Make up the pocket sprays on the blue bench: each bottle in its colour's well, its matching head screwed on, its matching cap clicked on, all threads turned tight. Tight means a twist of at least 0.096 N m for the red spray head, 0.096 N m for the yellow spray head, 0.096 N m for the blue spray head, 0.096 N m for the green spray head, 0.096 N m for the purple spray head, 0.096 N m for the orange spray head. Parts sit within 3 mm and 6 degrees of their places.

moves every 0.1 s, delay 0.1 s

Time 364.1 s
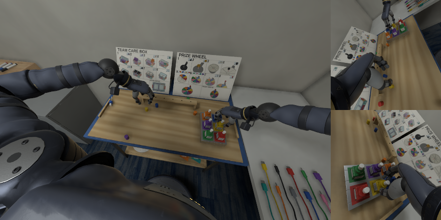C552 R578634332501600500438501579030t515524624i524569625m507569625r490540566l479540560e624538258 L472610348500600500402500479034t515478625i523429625m506429626r490460566l478461560e381554305 E523553

R500499500500489501500
R500500500500489500500
R500500500500489500500
R500500500500489500500
R499500500500487500500e499510503
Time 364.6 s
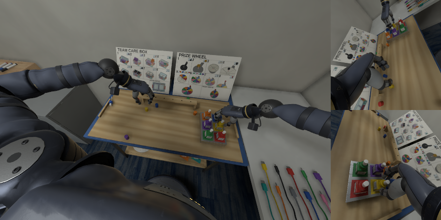C552 R578633332500600500424500564030t515524624i524569625m507569625r490540566l479540560e627549254 L472610348500600500402500479034t515478625i523429625m506429626r490460566l478461560e381554305 E523553

R500500500500476500500
R500500500500461500500e490522518
R500501500500450500500
R499500501500443500500e473515539
R499500500499445500500
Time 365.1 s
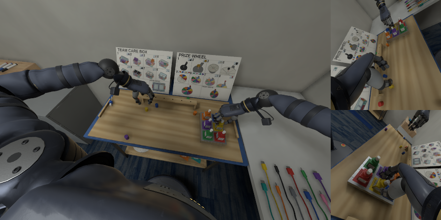C552 R578634332500600500400500506030t515524624i524569625m507569625r490540566l479540560e623558261 L472610348499600500402499479034t515478625i523429625m506429626r490460566l478461560e381554305 E523553

R499499500499455500500e470504535
R500499500500469499500t500504500i500496500m500496500
R501500500500485499500
Rt500504500i500496500m500496500
Rt500504500i500496500m500496500
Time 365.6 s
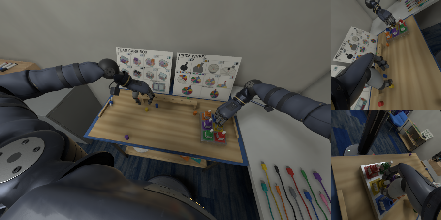C552 R578634332500600500414500450023t515528624i524566625m506566625r490540566l479540560e611561275 L472610348500600500402500479034t515478625i523429625m506429626r490460566l478461560e381555305 E523553

R500500500500507500500
R499500500500519500500t501508498i499497499m500497499r500500499l500500499
R500501500500534499500t502518494i498493498m499493497r500500497l500500497e522495476
R501501499500548499500t503525491i498490496m499490495
R501500499501555500500t503522492r500500497l501500497e531489459
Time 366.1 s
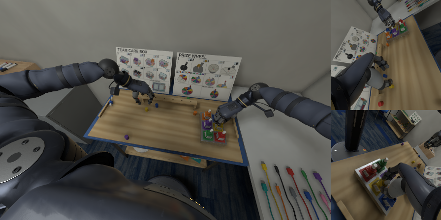C552 R578634332501600500401501483018t515531624i524564625m506564625r490540564l479540558e616560270 L472610348500600500402500479034t515478625i523429625m506429626r490460566l478461560e381554305 E523553

R501500500501555501500t503523492i498487496m500488495r500500497l501500498e525481463
R500499500501550501500t503524491r500500497l500500498
R499499500501535501500r500500497l500500498
R499499500501521500500t503523492m499489496r500500497l500500498
R500500500501514500500t503521492i498489496m499490496l500501498
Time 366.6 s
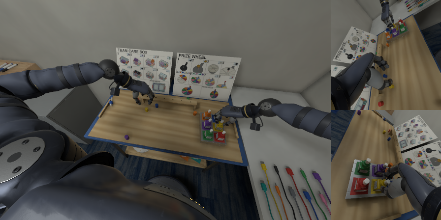C552 R578635332500600500420500561017t515531624i524563625m506563624r490540560l479540554e627552255 L472610349500600500402500479034t515478625i523429625m506429626r490460566l478461560e381555305 E523553

R500500500501512500500t502520493i498490497r500501498l500501498
R501500500500511500500t502519494m500491497
R500500500500511499500t502518494i499491497m500492497r500501498l500501499e494480507
R500500500500511499500t502517495r499501499l500501499
R499500500500512500500t502516495r499501499
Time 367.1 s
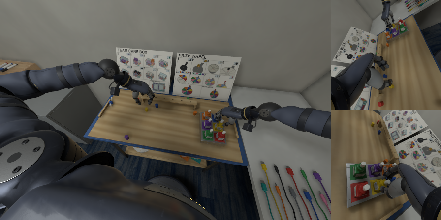C552 R578634332501600500436500577017t515531624i524563625m506563625r491541557l478541552e626544255 L472610349499600500402499479034t515478625i523429625m506429626r490460566l478461560e381554305 E523553

R500500500500512500500i498492498r499501499
R501500500500512500500t502516495m500493497r500502499e483471516
R500500499499511500500
R499500499499511500500e498495501
R499500500500511500500
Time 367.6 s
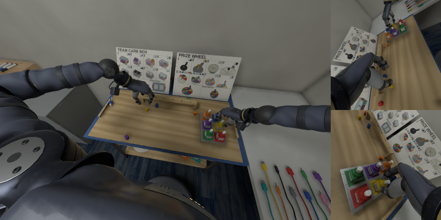C552 R578634331501600500453501588017t515531624i524563625m506563625r490543556l478542551e619531262 L472610348500600500402500479034t515478625i523429625m506429626r490460566l478461560e381555305 E523553

R501500501501512500500
R502500500500512500500
R502500500500512500500
R500500501500511500500
R499500500500511500500
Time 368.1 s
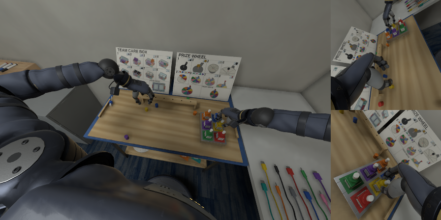C552 R578634332500600500472500596017t515531624i524563625m506563625r490543556l478542551e625540256 L472610348500600500402500479034t515478625i523429625m506429626r490460566l478461560e381554305 E523553

R500500500500511500500
R501500500500511500500
R500500500500512500500
R500500500500526500500
R500500500500545500500e492519516
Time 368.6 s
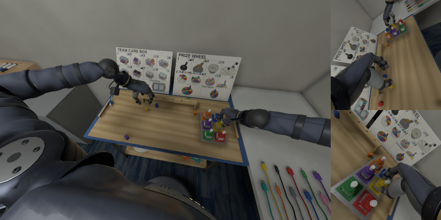C552 R578634332500600499495501600017t515531624i524563625m506563625r490543556l478542551e627546255 L472610348500600500402500479034t515478625i523429625m506429626r490460566l478461560e381554305 E523553

R500500500501557499500 Le500500500
R499500500500560499500
R499500501500561499500e469518541
R499502500500561500500e467513539
R500501500500561499500e465512536
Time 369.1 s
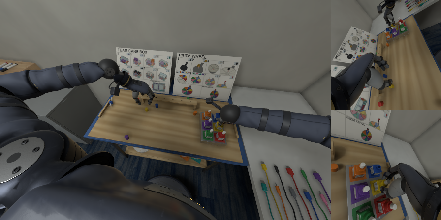C552 R578634332500600501584500554017t515531624i524563625m506563625r490543556l478542551e618556269 L472610348500600500402500479034t515478625i523429625m506429626r490460566l478461560e381555305 E523553

R500500499499561499500t501515495i499491497
R499500499499553500500e473518521
R499501499499542500500t501514496i499492498e479505516
R500500500499525500500t501507498i499497499m500497499e486496511
R500499500500510500500t501500500i500501500m500501500
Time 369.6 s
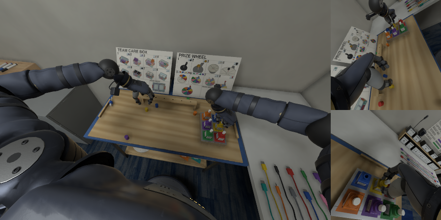C552 R578635331500600500594500465017t514530624i524563625m506563625r490543556l478542551e603562282 L472610348499600500402499479034t515478625i523429625m506429626r490460566l478461560e381554305 E523553

Rt501499500i500502500m500502500
R499500500t501497500i500503500m500503500
Rt500497500i500504500m500503500
Rt500497500
R500500500t500498500i500503500m500502500r500498502l500499502
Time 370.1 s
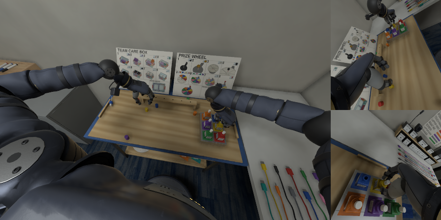C552 R578635332500600500592500462025t514527624i524567625m506567625r490543556l478542551e601562283 L472611348500600500402500479034t515478625i523429625m506429626r490460566l478461560e381555305 E523553

R501500500500499500500r500497504l501498503
R501500499500490500500t501499500r500498506l501498505
R500500500500477500500m501501500r500499504l500499503
R500500500500461500500e514484491
R501499500500448500500r500500502l500500502
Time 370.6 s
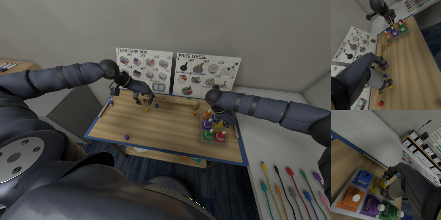C552 R578635332500600500599500484029t515525624i524569625m506569625r490540562l478539556e603561282 L472611348500600500402500479034t515478625i523429625m506429626r490460566l478461560e381555305 E523553

R501499499500442500500r500500502e528479477
R500500498500440500500r500500502
R500499499500439500500r500500502l500500502e532482464
R500499500500439500500r500500502
R500499500500439500500e525484463
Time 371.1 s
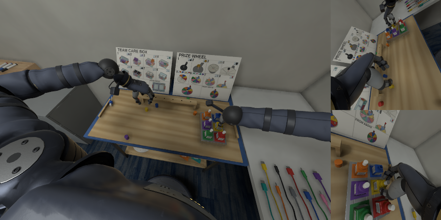C552 R578634332501600500561500580029t515525624i524569625m507569625r490540565l478539558e617550269 L472610349500600500402500479034t515478625i523429625m506429626r490460566l478461560e381555305 E523553

R500500499500440501500r500500501l501500501
R501499500500454501500
R501499501501474501500
R501499502500487501500e498489500
R500500500500490500500
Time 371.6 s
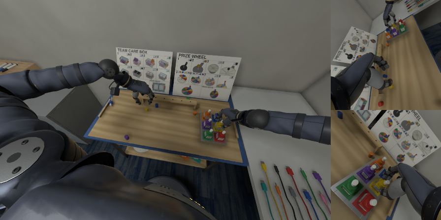C552 R578634331501600500486500599029t515525624i524569625m507569625r490540566l479539560e625542256 L472610349500600500402500479034t515478625i523429625m506429626r490460566l478461560e381554305 E523553

R500499500500490500500
R500499500500490500500
R501500500500490501500
R500500500500490501500
R500500500500490500500
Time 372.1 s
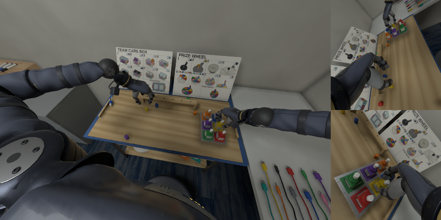C552 R578634331500600500468500595029t515525624i524569625m507569625r490540566l479539560e623536258 L472610349500600500402500479034t515478625i523429625m506429626r490460566l478461560e381554305 E523553

R500500500500490500500e488483511
R500500500499490500500e491488508
R501499500500491500500e496497504
R501500500500490499500
R500500500500489500500e509514493
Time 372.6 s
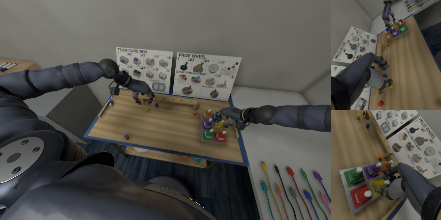C552 R578634332501600500451500587029t515525624i524569625m507569625r490540566l479539560e619530262 L472610348500600500402500479034t515478625i523429625m506429626r490460566l478461560e381554305 E523553

R499501499500489501500
R500500500500489500500
R500500499500489500500
R500499500500489500500
R500500500500489500500
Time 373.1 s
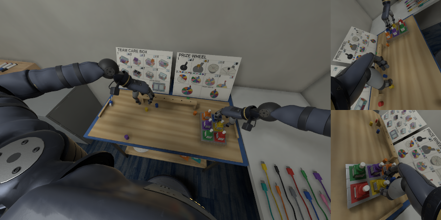C552 R578634332500600500435500576029t515525624i524569625m507569625r490540566l479539560e625541256 L472610348500600500402500479034t515478625i523429625m506429626r490460566l478461560e381554305 E523553

R500500500500489500500
R500500499500489500500
R500499500500489500500
R500499500500487500500
R500500500500474500500e496518507
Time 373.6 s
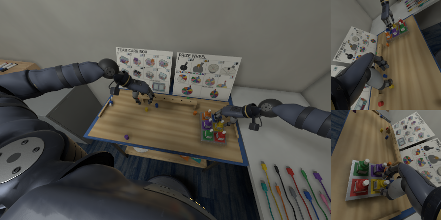C552 R578634332501600500420501560029t515525624i524569625m507569625r490540566l479539560e627550254 L472610348500600500402500479034t515478625i523429625m506429626r490460566l478461560e381554305 E523553

R500501500499460500500
R500501500499449500500e481521530
R500501501500443500500e472513540
R499499501500446501500
R499498500499456500500
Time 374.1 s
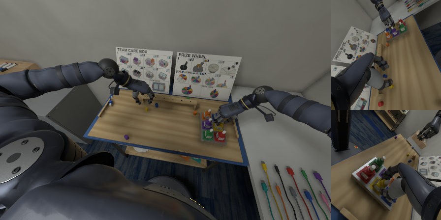C552 R578634332500600501402500483029t515525624i524569625m507569625r490540566l479539560e620559265 L472610348499600500402499479034t515478625i523429625m506429626r490460566l478461560e380555305 E523553

R500500499499471499500t500503500i500495500m500496500
R500500500500487499500
R501501500i500495500m500495500
Rt500503500i500496500m500496500
R500500500500508500500i500496500m500495500
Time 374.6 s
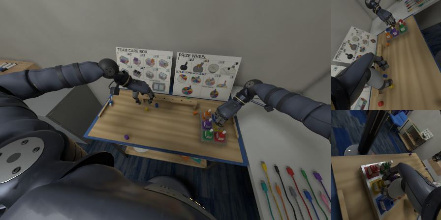C552 R578634332500600500413500450022t515527624i524564625m507565625r490540566l479539560e611561275 L472610348500600500402500479034t515478625i523429625m506429626r490460566l478461560e381554305 E523553

R499501501500520500500t500505499i499497499m500498499e512496488 L499500500
R501501500500535500500t502519494i498491497m499492496r500500497l500500498 L500500500
R501501500500549499500t504532487i497486494m499487493e530492463
R501500499500556500500t505533486i497484494m499485493r500500497l501500497e531488458
R500499499501555500500t505533486i497483494m499484493r500500497 L500499499
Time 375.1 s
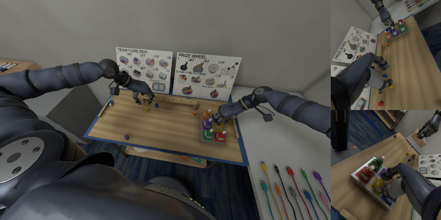C552 R578634332501600499400501506017t515530623i523562625m506563624r490540564l479539558e620559266 L472610349500600500402500479034t515478625i523429625m506429626r490460566l478461560e381554305 E523553

R499499500501548501500r500500497l501500498e516477474 Le500500499
R499499500501533501500r500500497l500500498
R500499500501520500500t504530487m500485493r500500497l500500498
R500500500501513500500t504528489i498484494m500486494l500500498
R500500500501511500500t503526490i499485495m500487495r500501497l500501498
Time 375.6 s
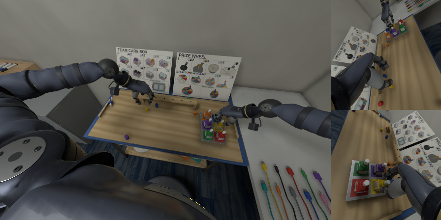C552 R578634332501600500424501565017t515531623i523562625m505563625r490540559l479539554e627550255 L472610348500600500402500479034t515478625i523429625m506429626r490460566l478461560e381555305 E523553

R501500500500511500500t503525491i499486495m500488495l500501498 L501500500
R500500500500511500500t503524491i498487495l500501498
R500500500500512500500t504522492i497488496m500489495r499501499e492477509
R499500500500512500500t504521493i497490496m500490495l500501499
R500500501500512499500t504520493r500502499
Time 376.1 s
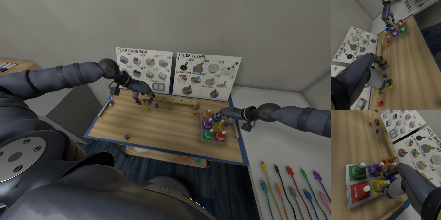C552 R578634332500600500439500580017t514530623i524562625m506563625r490541557l478541552e625542256 L472610348499600500402500479034t515478625i523429625m506429626r490460566l478461560e381555305 E523553

R501500501500511499500e483471515
R500499499500511500500
R499500499500511501500t504524491i498487496m500488495e500500500
R500500500500511501500t504527490i498486495m500487494r499501500
R501500500500512500500t504527489i497485495
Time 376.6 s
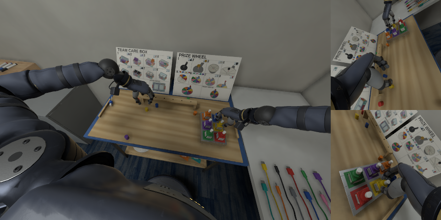C552 R578634331500600500456500590017t515531623i524562625m506563625r490543556l478542551e620531261 L472610348500600500402500479034t515478625i523429625m506429626r490460566l478461560e381555305 E523553

R501500500500512500500t504527490i497486495
R501499500500512500500t504526490
R500499500500511499500
R500500500500511499500t504525491m499488495
R500500500500511500500
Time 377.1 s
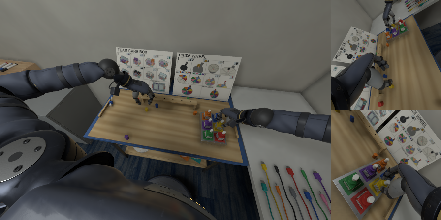C552 R578634332501600500476501597017t514531624i524562625m507563625r490543556l478542551e626542255 L472610348500600500402500479034t515478625i523429625m506429626r490460566l478461560e381555305 E523553

R500500500500511500500t504524491i498487496
R500500500500512500500t504523492i498488496m500489495
R500500500500526500500
R500501499500545500500t504522492e492519516
R500500500501557500500 Le500500500
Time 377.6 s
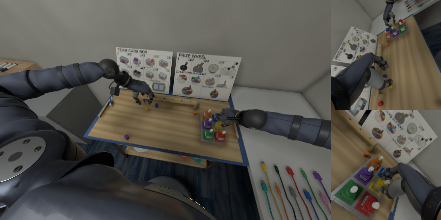C552 R578634332500600499512501599017t514530624i525562625m507562625r490543556l478542551e626548255 L472610348499600500402500479034t515478625i523429625m506429626r490460566l478461560e381555305 E523553

R499500501501560499500m499490496
R500500501500561499500i497489496e469517541
R500500499499561499500t508521493e467513539
R500500499499562499500m499488495e465513536
R500500499499561500500t513521493i498491497m499487494e468516529
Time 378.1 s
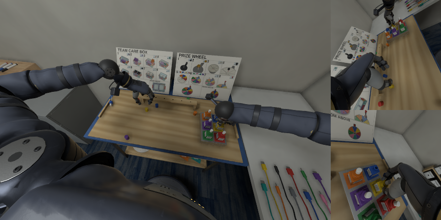C552 R578634332500600501594500535016t507531623i524559624m507565625r490543556l478542551e614557273 L472610348499600500402500479034t515478625i523429625m506429626r490460566l478461560e381554305 E523553

R499500499499553500500t514521493i498495498m499484493
R499501498499542500500t510522492i499497499m499482492e479506516
R498501497499526500500t501514495i500498500m499480492
R497500497500511500500t495509497i500495499m499489497e494495505
R496500498t495507498 L498499498
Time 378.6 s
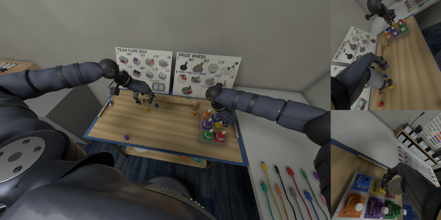C552 R578634332501600500592499461000t523545620i523556624m506556623r490543556l478542551e601562283 L472610348499600500402499479034t515478625i523429625m506429626r490460566l478461560e380555305 E523553

Rt495504499m499495499
Rt494501500i499496499m500496499 L498500500t500497500m500502500
R497500499t494497501i499499500m500498500r500499501l500500501 L491502503501500500500t500493500i500504501m500505500
R499500500500500500500t494489503i500506501m500506501r500499502 L481505509502500500500m500505500
R500500500t493481503i501513501m500512501r501496506l501498505 L470509516504500500500t500494500i500505500m500505500
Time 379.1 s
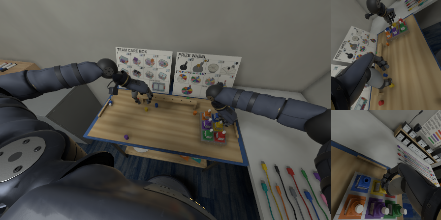C552 R579633332501600500592499460000t521544621i523556624m506557624r490543557l478542552e601560283 L469610350499600501402499479028t515474625i523431626m506432626r490460566l478461560e380554304 E523553

R499500500t494480503i501514501m500513501r500498505l500498504 L461513521505500501500t500499499i500502499m500501499
R498500500501499500500t493478503r500499504l500499503 L454515524506500501500t501494499i500504499m500503499r500500499l500500499
R497500499t492480502r500500502l500500502 L451516527507500501500t500500499i500502500m500501500r499500500
R499492499t493487501r500500502e501492500 L450517528507500502500t501495499i500502500m500502500r500500499
R501480500500499500500t499499500r500500502l501500502e502480500 L451517528507500502500t501491498i500504499m500504499r500500497l501499498
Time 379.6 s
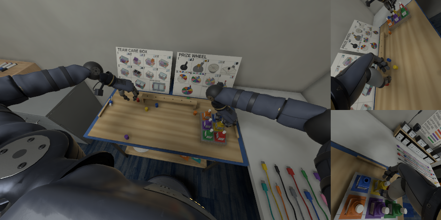C552 R579633332502600501591499459036t514519624i524571625m506570625r490540563l478540557e601560284 L448618363498599511402500479018t515468624i523436625m506436625r490460566l478461559e376553296 E523553

R502473498500494500500t502505500r500500502e505471498 L451517528507500502500t501487496i499505498m500506497l501499497
R503473494500488500500r500500502l500500502e508465494 L450517528507500502500t499504501i500499500m500500501r500500499l501500500
R506479489499480500500t502504500e514469488 L450516527507500501500t499505502i500498501m500499501r500500502l500500502
R509487485499472500500e522478480 L451517527507500501500t499509503i501496502m500497502r500500503
R511493483499468500500l501499501e525482475 L452516528507501502500i501500500
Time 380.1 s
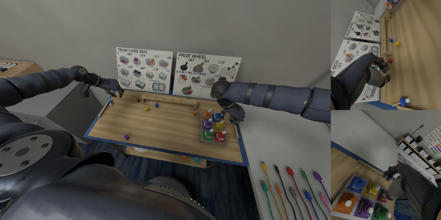C552 R581622329502600501598498481033t515522624i524571625m506570625r490540566l478540559e605547281 L421627378496597523402501479013t515466624i523437625m506438625r490460565l479461559e375554294 E523553

R512495482499467500500 L453516527507501502500i500501500l500500501
R511494483499467500500e530492466 L460516523506500502500
R510493483500466500500e530494462 L469517519505500502500
R510494482500466500500e528493459 L482516513
R511494482500467500500e526492455 L493513508
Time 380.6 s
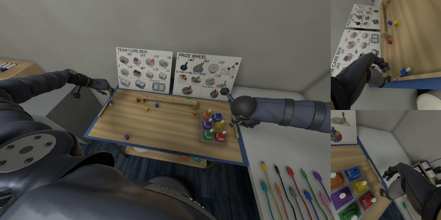C552 R587618320501600501591498542033t515523624i524571625m506570625r490540566l479539560e620540265 L400636391494594533402501480016t515468624i523437625m506437625r490460566l479461560e378557301 E523553

R511494482499467501500e525494450 L499508503
R511494482499467501500e523497445 L500504501
R510494482500467500500e520504443
R510494482500466500500e517514439
R511494483500466500500e513516438
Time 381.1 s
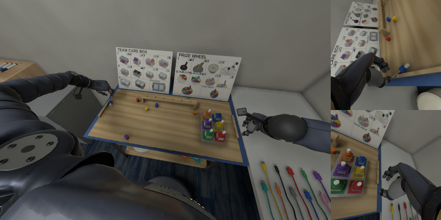C552 R592615311501600500550499586033t515523624i524571625m506570625r490540566l479539560e632538238 L399639392493594533402500480016t515468624i523437625m506437625r490460566l479461560e380559304 E523553

R512494482500467500500e507514441
R511494482499467500500e503515447
R510494482499466500500e499515455
R511494483500466500500
R511494484500467500500
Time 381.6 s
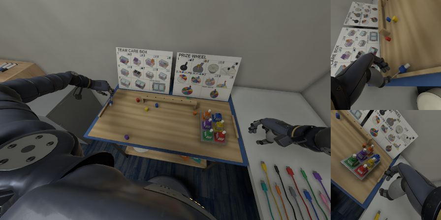C552 R597612301501600500491500600033t515523624i524571625m506570625r490540566l479539560e636546209 L399639392493594533402500480016t515468624i523437625m506437625r490460566l479461560e380559304 E523553

R510495486500471500500
R507496489500476500500
R505497492500482500500
R503498494500488500500
R501499496499494500500
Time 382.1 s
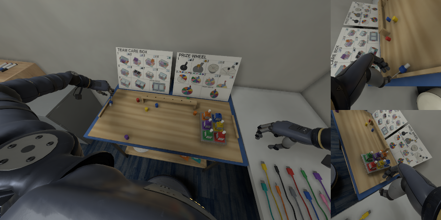C552 R601610295501600501450500586033t515523624i524571625m506570625r490540566l479539560e634549199 L399639392493594533402500480016t515468624i523437625m506437625r490460566l479461560e380559304 E523553

R501500498499498500500
hold
hold
hold
L499509503
L499518507501501500500
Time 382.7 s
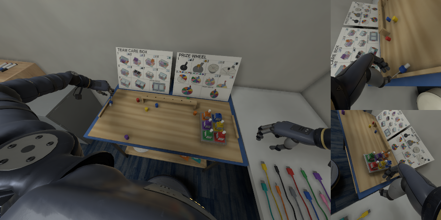C552 R602609294500600500447500585033t515523624i524571625m506570625r490540566l479539560e634549199 L399639392493594533402500480016t515468624i523437625m506437625r490460566l479461560e380559304 E523553

L499523509
L499522508
L499517506
L499510503t500496500i500504500m500504500
L499504501t500495500i500505500m500505500
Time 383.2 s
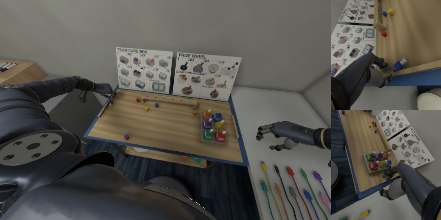C552 R602610294500600500447500585033t515523624i524571625m506570625r490540566l479539560e634549199 L399649396494594534402500481016t515468624i523437625m506437625r490460566l479461560e385565310 E523553

L500502501t500495500i500505500m500505500
Lt500495500i500505500m500505500
Lt500495500i500505500m500505500e499505498
Lt500495500i500505500m500505500
Lt500498500i500503500m500501500
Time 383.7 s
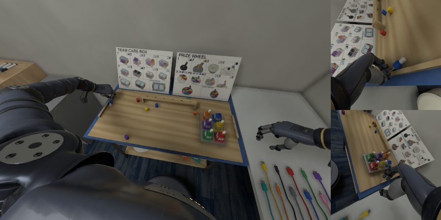C552 R602610294500600500447500585033t515523624i524571625m506570625r490540566l479539560e634549199 L398650397494594534402500481002t515461625i524445626m506445626r490460566l479461560e386567311 E523553

Lt501494497i499503498m500502498r500500499l500500499
Lt501489495i499505497m500504497r500500497l500500497
Lt502486494i498506497m500506497l501500497
Lr500500497
L501500500t502489496i498507497r500500497l501499498
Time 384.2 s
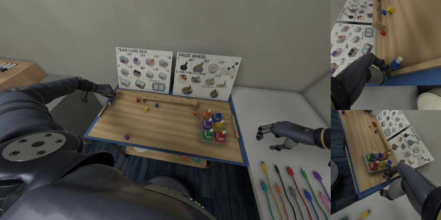C552 R602609294500600500447500585033t515523624i524571625m506570625r490540566l479539560e634549199 L398650396494594534402500481000t515458623i524446625m506447624r490460564l479461557e386567311 E523553

L508499501l501500498
L516499503r500500497l500500498
L520499504r500500497l500500498
L522500504
L521500504r500499498l500499498
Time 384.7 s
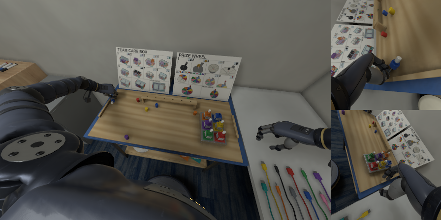C552 R602609294500600500447500585033t515523624i524571625m506570625r490540566l479539560e634549199 L404650398494594534402500481000t515458623i523446625m507447625r490460560l479460554e386567311 E523553

L520500504
L517500503
L513500502t501492497i499505498m499503498r500499499l500500499
L508499501500501500500t500497499i500502499m500501499r499500500l500500499
L503499501t500501500i500499500m500499500r500500501l500500501
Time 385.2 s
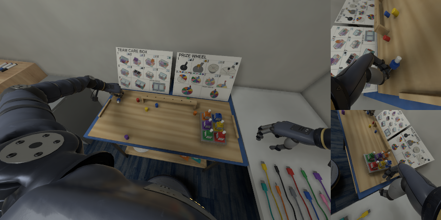C552 R602609294500600500447500585033t515523624i524571625m506570625r490540566l479539560e634549199 L413650399493594534402500481000t515458623i523446625m506447625r490459558l479459552e388567313 E523553

Lt500502500i500498500m500498500r500501501l500500501
Lt500503500i500497500m500497500
L500500500500501500500t500504500i500496500m500495500
L500498499t500507500i500494500m500492500r500500502l501501502
L501491496500500500500t500507501m500493501l501502503
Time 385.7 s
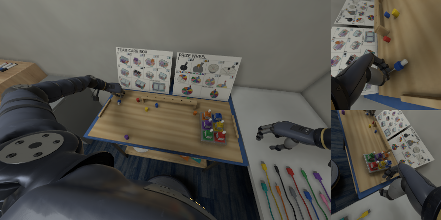C552 R602609294500600500447500585033t515523624i524571625m506570625r490540566l479539560e634549199 L414650400494594534402500482003t514462623i523443625m506444624r490460558l478459553e388567313 E523553

L501482493500499500500i500496501r500499505l501502503
L501478491t501503501r500500504l501501503
L501477492i500499500r500500504l500500502
L501482494l500500502
L501489496t500501500r500500502
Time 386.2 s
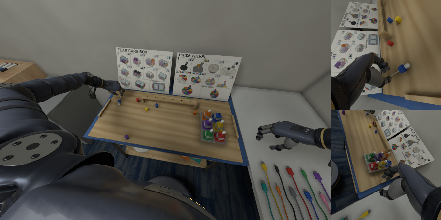C552 R602609294500600500447500585033t515523624i524571625m506570625r490540566l479539560e634549199 L415642397493594534402500481017t515469625i523437626m506437625r490460564l479462557e384562309 E523553

L501495498l500500501
Ll500500501
hold
hold
Ll500499501
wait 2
L500496496494502499500t500508500i500492500m500491500
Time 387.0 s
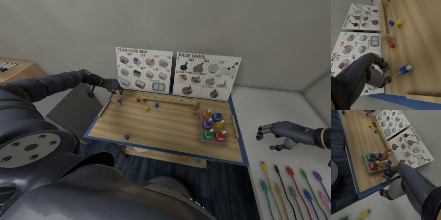C552 R602609294500600500447500585033t515523624i524571625m506570625r490540566l479539560e634549199 L415639395494594534402500481018t515470625i523437625m506437625r491460566l479461560e382561307 E523553

L500492492488504498500t500510500i500489500m500489500
L500489489482505498500t500509500
L500490487479506498500
L500495489482506498500
L500503492487505498500
